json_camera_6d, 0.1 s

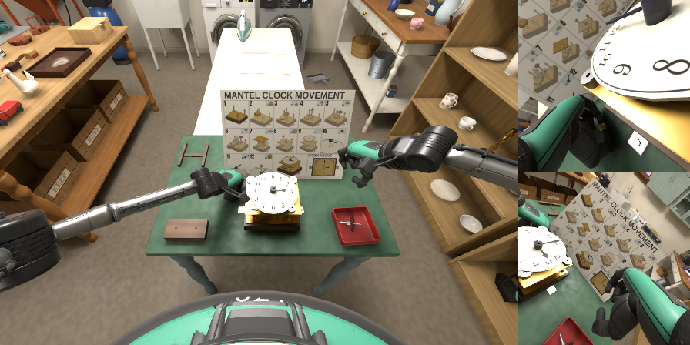R 240 7 575, -1 61 79, -34 -74 58, 17, tips 17 24 107, 17 70 108, 6 43 75, -10 40 66, -21 39 60. L -80 78 747, 0 62 79, -41 72 -56, 3, tips 18 -33 106, 18 -58 107, 7 -44 67, -10 -40 59, -21 -40 54. Base. Head 0 52. Camera 1489, 0 -62 -78
{"right": {"position": [0.240, 0.007, 0.575], "rotation": [-0.941, 0.263, -0.212, -0.338, -0.744, 0.577], "gripper": 0.017, "thumb": [0.017, 0.024, 0.107], "index": [0.017, 0.070, 0.108], "middle": [0.006, 0.043, 0.075], "ring": [-0.010, 0.040, 0.066], "little": [-0.021, 0.039, 0.060]}, "left": {"position": [-0.080, 0.078, 0.747], "rotation": [0.910, 0.328, -0.252, -0.414, 0.716, -0.562], "gripper": 0.003, "thumb": [0.018, -0.033, 0.106], "index": [0.018, -0.058, 0.107], "middle": [0.007, -0.044, 0.067], "ring": [-0.010, -0.040, 0.059], "little": [-0.021, -0.040, 0.054]}, "base": [0.000, 0.000, 0.000], "head": [0.002, 0.899]}

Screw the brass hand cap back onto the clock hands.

{"right": {"position": [0.240, 0.007, 0.575], "rotation": [-0.941, 0.263, -0.212, -0.338, -0.744, 0.577], "gripper": 0.018, "thumb": [0.017, 0.024, 0.107], "index": [0.017, 0.069, 0.108], "middle": [0.006, 0.043, 0.075], "ring": [-0.010, 0.040, 0.066], "little": [-0.021, 0.039, 0.060]}, "left": {"position": [-0.080, 0.069, 0.735], "rotation": [0.910, 0.329, -0.251, -0.414, 0.715, -0.563], "gripper": 0.000, "thumb": [0.018, -0.036, 0.105], "index": [0.019, -0.055, 0.106], "middle": [0.007, -0.044, 0.064], "ring": [-0.010, -0.041, 0.058], "little": [-0.021, -0.040, 0.053]}, "base": [0.000, 0.000, 0.000], "head": [0.000, 0.898]}
